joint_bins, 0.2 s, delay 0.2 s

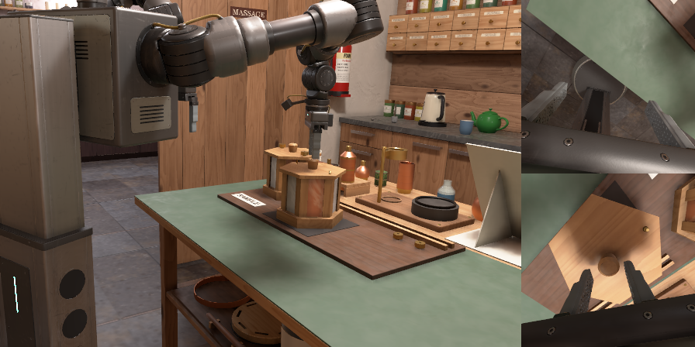R joints 112 43 -119 104 -73 12 24, 516 -341 1013, 0 0 -100, 82 57 0, 44. L joints 126 -5 -104 128 -55 18 -136, 317 -3 1075, 0 0 -100, 0 -100 0, 110. Torso joints 777. Base. Camera -670 -883 1252, 83 50 -23, 52 -85 3

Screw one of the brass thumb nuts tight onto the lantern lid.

128 142 116 115 132 125 78 96 128 128 128 128 128 128 128 255 128 128 128 128
